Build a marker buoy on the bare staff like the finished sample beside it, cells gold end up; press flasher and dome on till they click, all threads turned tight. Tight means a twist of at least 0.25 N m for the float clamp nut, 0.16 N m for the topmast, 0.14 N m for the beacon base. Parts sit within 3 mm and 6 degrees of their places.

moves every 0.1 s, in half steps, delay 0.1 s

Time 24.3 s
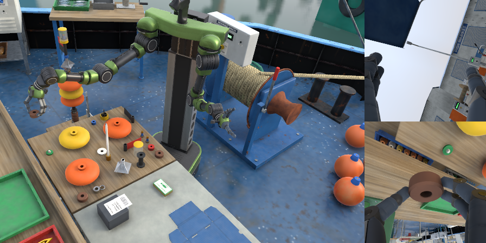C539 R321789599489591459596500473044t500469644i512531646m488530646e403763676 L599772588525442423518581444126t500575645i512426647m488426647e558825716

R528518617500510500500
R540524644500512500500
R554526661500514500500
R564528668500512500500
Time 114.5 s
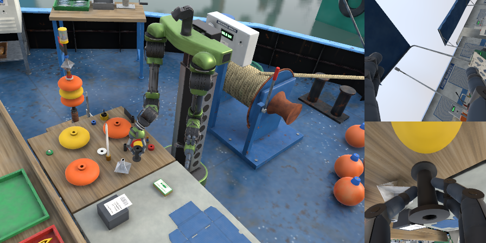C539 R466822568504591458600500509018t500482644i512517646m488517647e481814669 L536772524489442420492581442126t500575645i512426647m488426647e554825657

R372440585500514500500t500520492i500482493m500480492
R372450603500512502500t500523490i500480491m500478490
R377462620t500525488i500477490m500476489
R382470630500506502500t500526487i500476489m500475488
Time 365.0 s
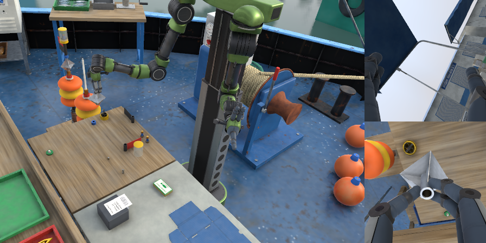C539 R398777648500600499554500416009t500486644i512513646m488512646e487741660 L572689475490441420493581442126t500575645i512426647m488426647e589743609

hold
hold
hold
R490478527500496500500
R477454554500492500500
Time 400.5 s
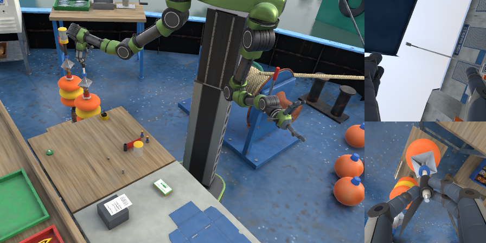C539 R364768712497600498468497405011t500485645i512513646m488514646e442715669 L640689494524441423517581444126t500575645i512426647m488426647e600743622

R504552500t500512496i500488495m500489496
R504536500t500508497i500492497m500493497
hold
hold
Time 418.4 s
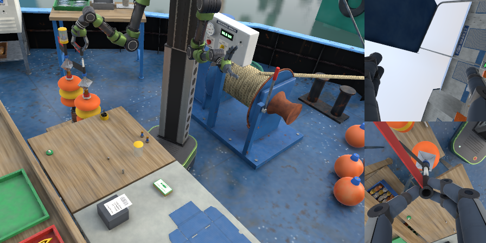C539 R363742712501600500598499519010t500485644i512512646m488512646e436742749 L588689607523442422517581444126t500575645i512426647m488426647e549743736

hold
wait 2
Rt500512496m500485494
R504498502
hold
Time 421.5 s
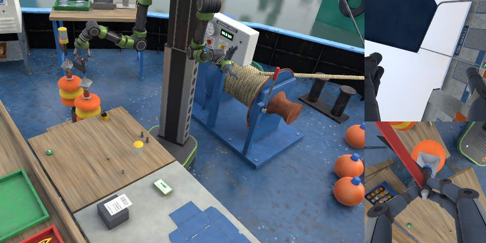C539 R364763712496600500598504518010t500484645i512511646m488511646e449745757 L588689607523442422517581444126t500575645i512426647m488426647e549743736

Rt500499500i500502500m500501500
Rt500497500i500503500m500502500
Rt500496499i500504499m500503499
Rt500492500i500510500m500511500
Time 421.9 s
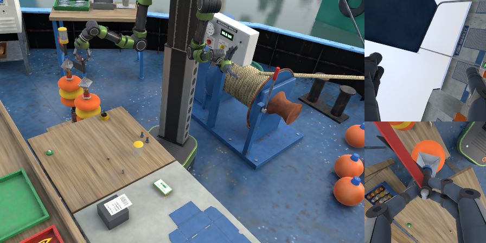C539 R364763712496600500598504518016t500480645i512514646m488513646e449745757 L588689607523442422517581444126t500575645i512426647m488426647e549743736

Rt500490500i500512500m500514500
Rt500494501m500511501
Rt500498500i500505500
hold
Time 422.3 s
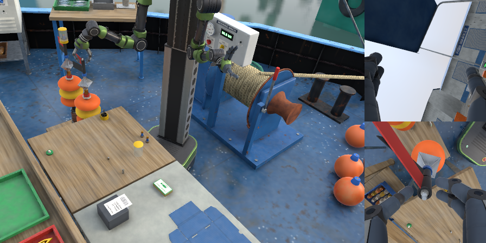C539 R364764712496600500598504518036t500472645i512525646m488525646e449745757 L588689607523442422517581444126t500575645i512426647m488426647e549743736

R502492502
R502480502
R502468502
R502460502
R500458502
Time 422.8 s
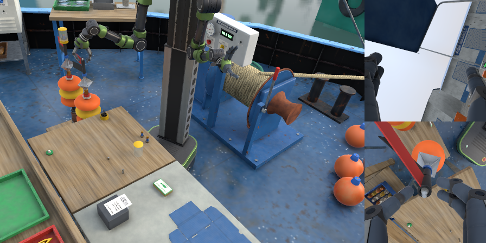C539 R364762712496600500598504518036t500473645i512526646m488526647e448745757 L588689607523442422517581444126t500575645i512426647m488426647e549743736

R502456502
R500454498500502500500t500497500i500503500m500503499
R501446492500504500500m500503499
R498444478498504498500m500502500
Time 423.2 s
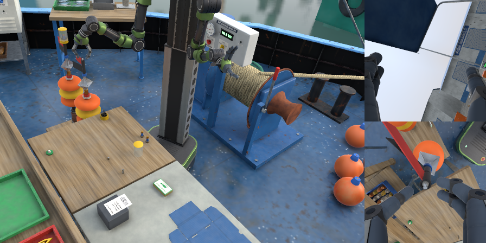C539 R364755712496600500598504518037t500473645i512526646m488527647e446745755 L588689607523442422517581444126t500575645i512426647m488426647e549743736

R496446455496502498500
R495452441494500497500
R495460437492496497500
R498470450492496497500
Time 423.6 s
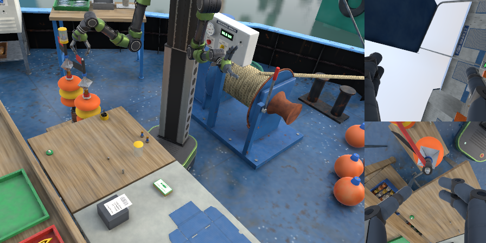C539 R363746705497600498599504517041t500470645i512529646m488529647e438743748 L588689607523442422517581444126t500575645i512426647m488426647e549743736

R499480470
hold
hold
hold
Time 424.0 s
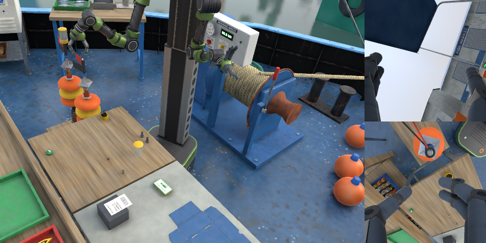C539 R363743700498600495598503518041t500470645i512529646m488529647e435742746 L588689607523442422517581444126t500575645i512426647m488426647e549743736

hold
hold
B499500496
B498501485
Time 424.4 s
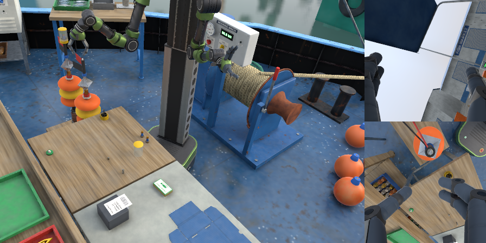C539 R362743700498600495598503518041t500470645i512529646m488529647e435742746 L588689607523442422517581444126t500575645i512426647m488426647e549743736

B495502469
B493503453
B490504440
B489505432
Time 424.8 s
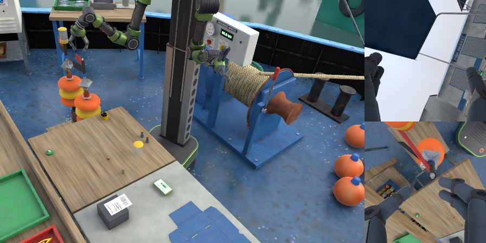C539 R359743717497600496600503508041t500470645i512529646m488529647e436742754 L574689602515442420511581443126t500575645i512426647m488426647e549743735

B489505428
B490504429
B490504434
B491504443
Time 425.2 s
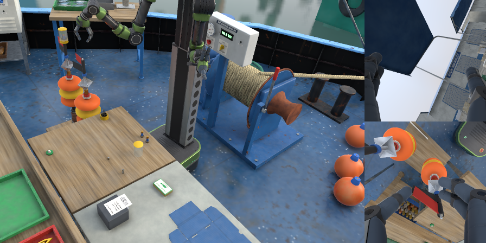C539 R359743757496600496599503485041t500470645i512529646m488529647e443742777 L542689597497441419498581441126t500575645i512426647m488426647e547743731

B493503455
B496502470
hold
hold
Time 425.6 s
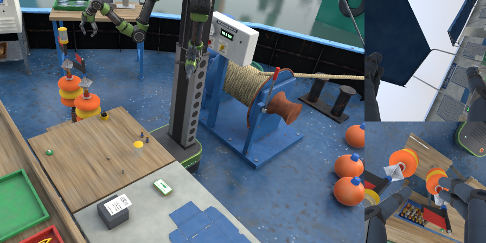C539 R362743773496600496597503476041t500470645i512529646m488529647e447742785 L529689596489441420492581442126t500575645i512426647m488426647e546743729

hold
hold
hold
hold
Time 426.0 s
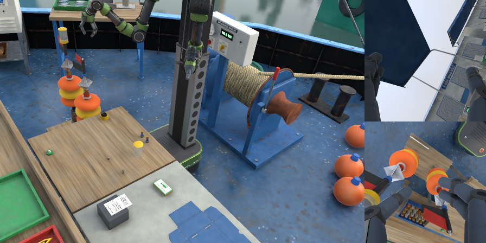C539 R361744772496600496597503476041t500470645i512529646m488529647e447742785 L529689596489442420493581442126t500575645i512426647m488426647e546743729

R500504500492514503500
R492510497485528507500
R485518493475546510500
R479522488469558511500
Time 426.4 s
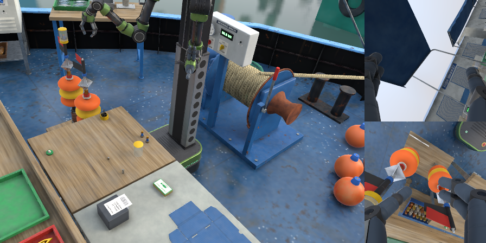C539 R361744772494600493595504469041t500470645i512529646m488529647e447742785 L529689596489441420492581442126t500575645i512426647m488426647e546743729

R473524484467568513500
R470526481465572513500
R466526479463574511500
R462526475463574511500
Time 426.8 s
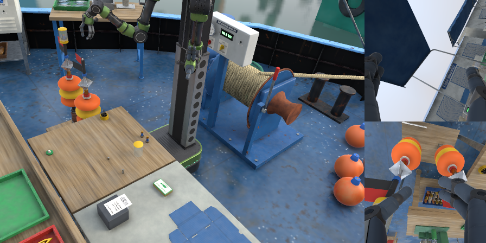C539 R356748769483596479578500438041t500470645i512529646m488529647e449742786 L529689596489442420493581442126t500575645i512426647m488426647e546743729

R458524470461576509500
R455524468461576509500
R451522464457574508500
R447522461457572508500
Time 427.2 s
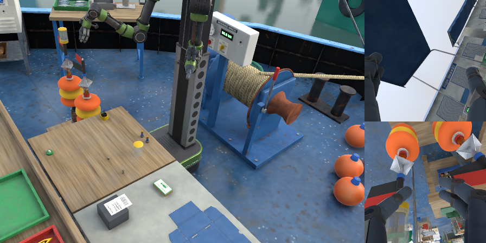C539 R349752764469590470548488413041t500470645i512529646m488529647e449742785 L529689596489442420493581442126t500575645i512426647m488426647e546743729

R447520459455572506500
R445520459455572506500
R446520457457574506500
R444522457461576507500
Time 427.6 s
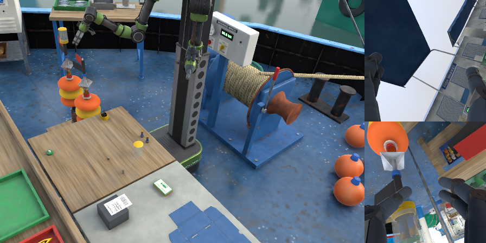C539 R339756757451580465510465407041t500470645i512529646m488529647e444741782 L529689596489442420493581442126t500575645i512426647m488426647e546743729

R443522459465576505500
R445522461468574503500
R447522463472570500500
R449522465474566498500
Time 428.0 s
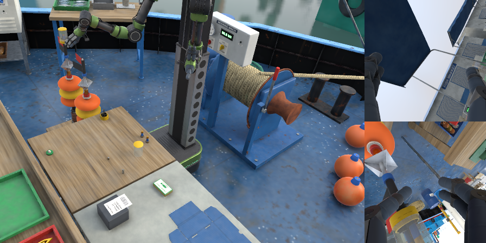C539 R331759751438574472479450416041t500470645i512529646m488529647e440739779 L529689596489442420493581442126t500575645i512426647m488426647e546743729

R453520468476562494500
R454518472479560492500
R456518474479556490500
R458516476481552490500
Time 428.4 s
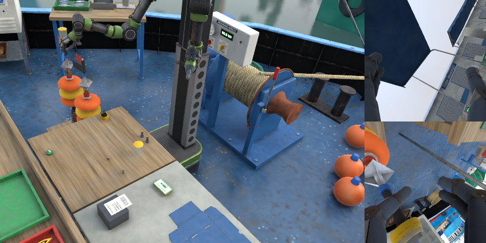C539 R323763746433573486449441437041t500470645i512529646m488529647e429733773 L529689596489442420493581442126t500575645i512426647m488426647e546743729

R462516479481548488500
R466514479481548488500
R470514479481548488500
R474512480481548488500
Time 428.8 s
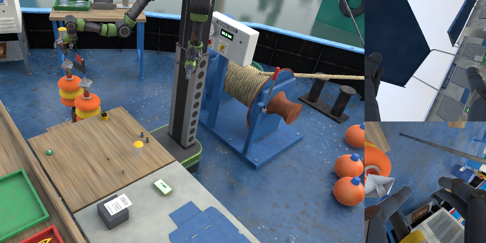C539 R317766743435576494434440455041t500470645i512529646m488529647e422728770 L529689596489442420493581442126t500575645i512426647m488426647e546743729

R478510478481550488500
R484506477481552486500
R490502475483556486500
R496500476483558484500
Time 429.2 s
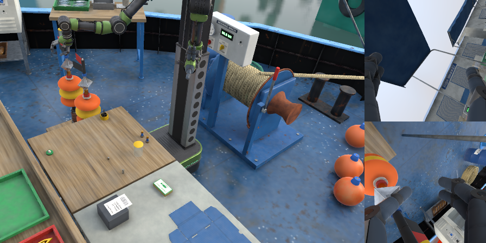C539 R314768739440580504421442481041t500470645i512529646m488529647e414721767 L529689596489442420493581442126t500575645i512426647m488426647e546743729

R504496474485560483500
R512494475484562480500
R522490474484566477500
R531486473482568474500
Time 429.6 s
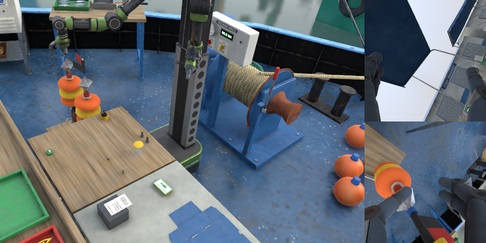C539 R314768735453587516415450516041t500470645i512529646m488529647e406711763 L529689596489442420493581442126t500575645i512426647m488426647e546743729

R538482473482570472500
R544480476481572470500
R548482478481574468500
R550484482481576468500
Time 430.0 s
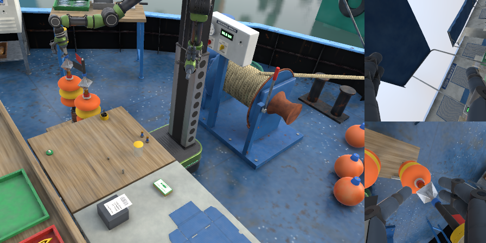C539 R321765731474594522421466552041t500470645i512529646m488529647e402705761 L529689596489442420493581442126t500575645i512426647m488426647e546743729

R551488486483576468500
R551492490483578468500
R551496494485576467500
R548500498485574467500
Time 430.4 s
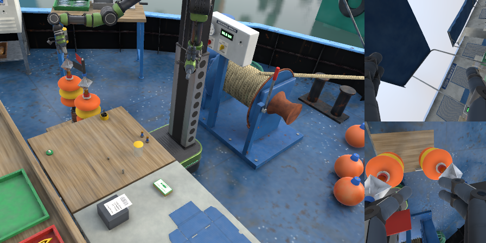C539 R328764729495598520441481579041t500470645i512529646m488529647e401705763 L529689596489442420493581442126t500575645i512426647m488426647e546743729

R546502502485566469500
R542504506487558471500
R536506507488548475500
R528504506492538479500
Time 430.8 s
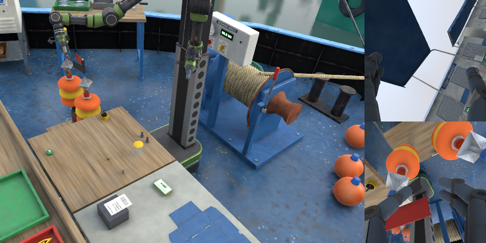C539 R335765729519598509473496596041t500470645i512529646m488529647e402709768 L529689596489442420493581442126t500575645i512426647m488426647e546743729

R520504504493524485500
hold
R506498501498506498500
hold
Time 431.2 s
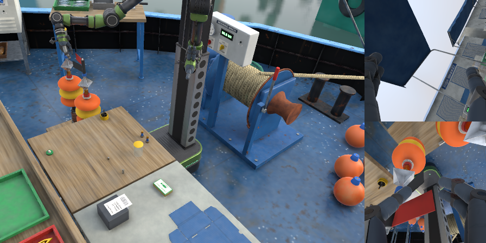C539 R337766730526596504483500599041t500470645i512529646m488529647e403710770 L529689596489441420493581442126t500575645i512426647m488426647e546743729

hold
hold
R508516503
R512534503
R516550503
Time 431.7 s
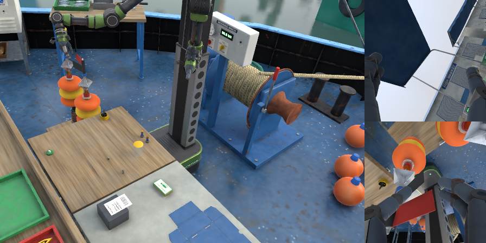C539 R338766730526597504484500599041t500470645i512529646m488529647e403711770 L529689596489442420493581442126t500575645i512426647m488426647e546743729

R518554504
R516550501
R514540501
R512530501
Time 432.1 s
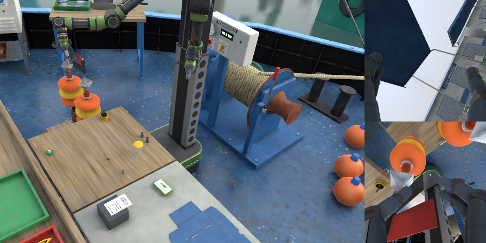C539 R340775730526596504484500599041t500470645i512529646m488529647e405713770 L529689596489442420493581442126t500575645i512426647m488426647e546743729

R512524503
R512518505
R513514509
R515508513
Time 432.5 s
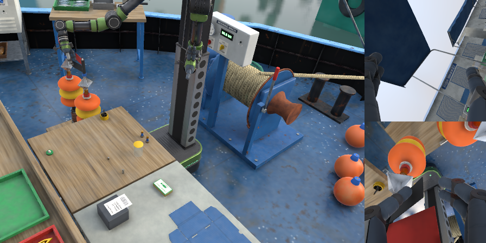C539 R341779730526596504484500599041t500470645i512529646m488529647e406714770 L529689596489442420493581442126t500575645i512426647m488426647e546743729

R515504515
R517502518
R517502518
R517500518
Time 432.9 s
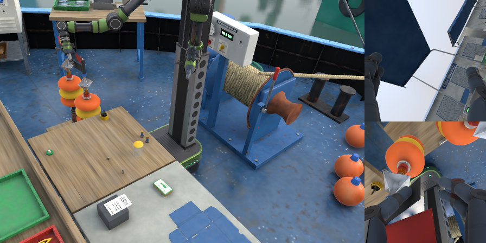C539 R343780733526597504484500599041t500470645i512529646m488529647e409718772 L529689596489442420493581442126t500575645i512426647m488426647e546743729

R517500516
R517500516
R513500513
R511500509
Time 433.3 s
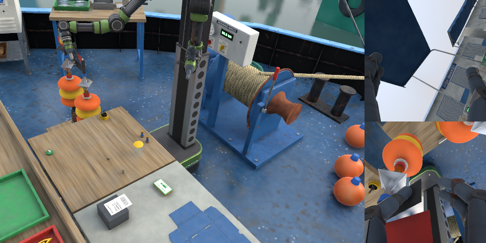C539 R345780735526597504484500599041t500470645i512529646m488529647e411720773 L529689596489442420493581442126t500575645i512426647m488426647e546743729

R506498505
R502498500
R496494498
R492480495
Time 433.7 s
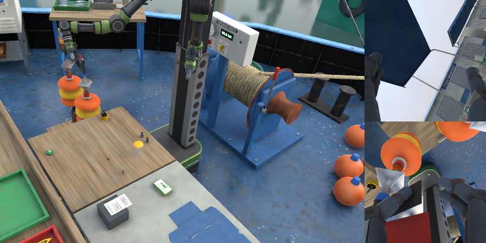C539 R346780736526597504484500599041t500470645i512529646m488529647e412721774 L529689596489442420493581442126t500575645i512426647m488426647e546743729

R488462495
R488444497
R486434497
R486432499
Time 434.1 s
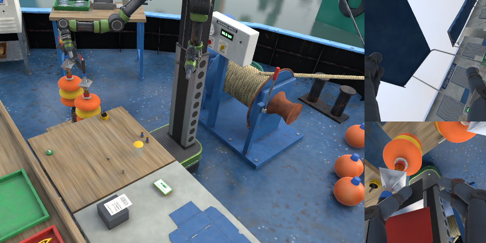C539 R344776735526597504484500599041t500470645i512529646m488529647e410719773 L529689596489442420493581442126t500575645i512426647m488426647e546743729

R486438499
R492456499
hold
hold
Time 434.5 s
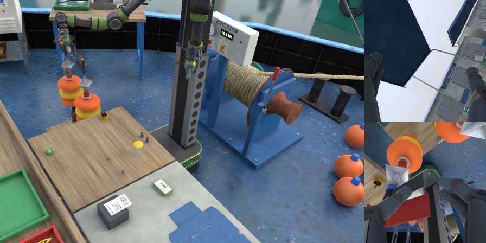C539 R342767735526597504484500599041t500470645i512529646m488529647e408717773 L529689596489441420493581442126t500575645i512426647m488426647e546743729

R502494500
hold
hold
R499482512500510498500
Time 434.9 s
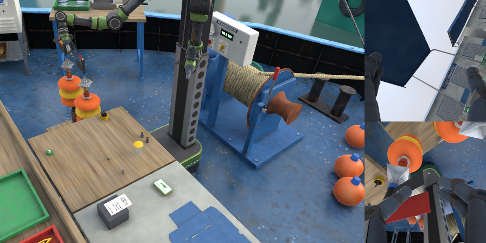C539 R341766735526597504484500599041t500470645i512529646m488529647e407716773 L529689596489442420493581442126t500575645i512426647m488426647e546743729

R496466522500522496500
R496452528500534496500
R500444524500540496500
R511442511500544496500
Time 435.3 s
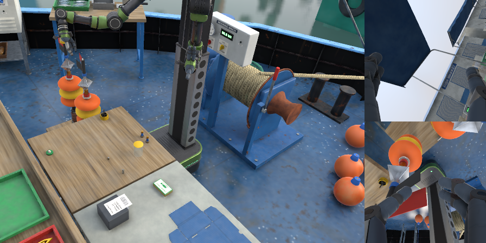C539 R340761738528596501495500600041t500470645i512529646m488529647e407717774 L529689596489442420493581442126t500575645i512426647m488426647e546743729

R522444496500546498500
R538452481500548500500
R547460470500550502500
R553474465500550502500
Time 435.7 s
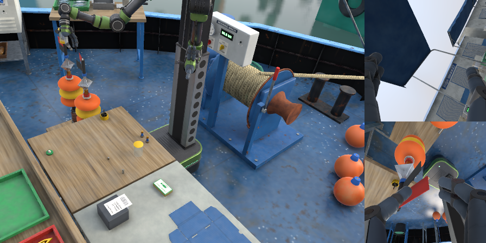C539 R343753737528596495519500598041t500470645i512529646m488529647e411721776 L529689596489441420493581442126t500575645i512426647m488426647e546743729

R551486464500550504500
R543500466502544504500
R533508469502536504500
R522508478502524502500
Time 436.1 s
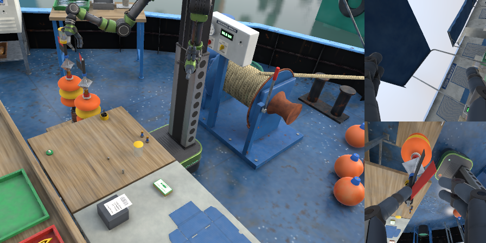C539 R350751731524596488543500590041t500470645i512529646m488529647e421728776 L529689596489442420493581442126t500575645i512426647m488426647e546743729

R511506487
hold
hold
hold
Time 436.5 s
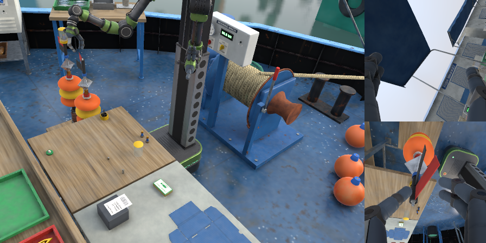C539 R352753729522597487550500586041t500470645i512529646m488529647e425731776 L529689596489442420493581442126t500575645i512426647m488426647e546743729

hold
R508514499
R512532495
R515546493
R515550493
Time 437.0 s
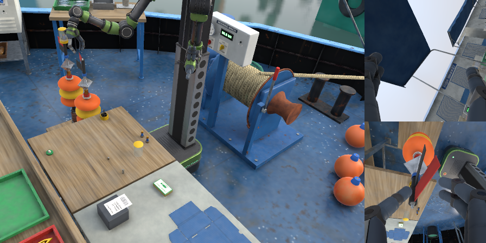C539 R353756729522597487550500586041t500470645i512529646m488529647e427732776 L529689596489442420493581442126t500575645i512426647m488426647e546743729

R512544495
R510536495
R508528497
R506522497
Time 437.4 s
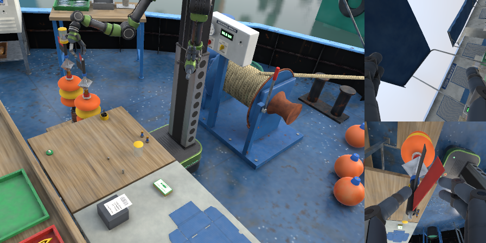C539 R354762728522597487550500586041t500470645i512529646m488529647e429733776 L529689596489442420493581442126t500575645i512426647m488426647e546743729

R504520496
R502518496
R496514496
R493510493
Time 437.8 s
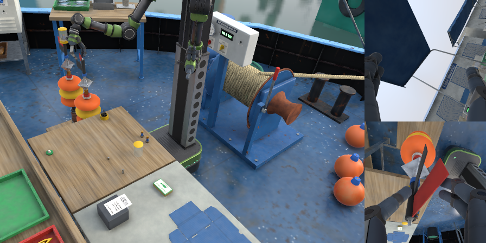C539 R355765727522597487550500586041t500470645i512529646m488529647e430734776 L529689596489442420493581442126t500575645i512426647m488426647e546743729

R487506493
R485504491
R483502492
R483500492
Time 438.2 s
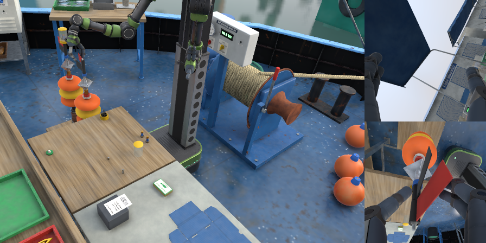C539 R352767726522597487550500586041t500470645i512529646m488529647e428732775 L529689596489442420493581442126t500575645i512426647m488426647e546743729

R485500493
R489498493
R492498495
hold
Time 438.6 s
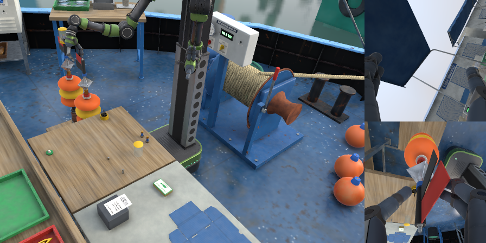C539 R350767724522597487550500586041t500470645i512529646m488529647e426731775 L529689596489442420493581442126t500575645i512426647m488426647e546743729

R504498502
R508496505
R505480508
R499462508
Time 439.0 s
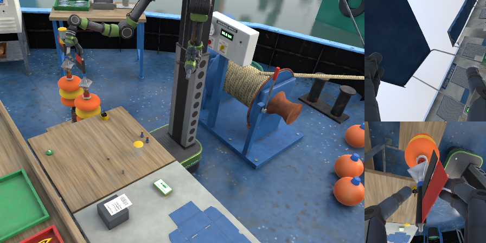C539 R350767725522597487550500586041t500470645i512529646m488529647e426731774 L529689596489442420493581442126t500575645i512426647m488426647e546743729

R491444509
R487434511
R487434511
R489438509
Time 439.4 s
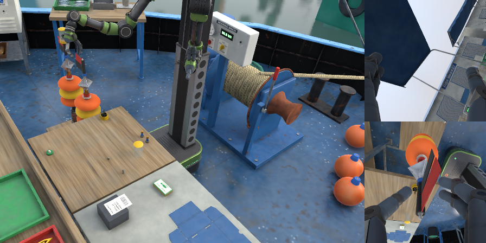C539 R348758726522597487550500586041t500470645i512529646m488529647e423729774 L529689596489442420493581442126t500575645i512426647m488426647e546743729

R493456507
hold
hold
hold
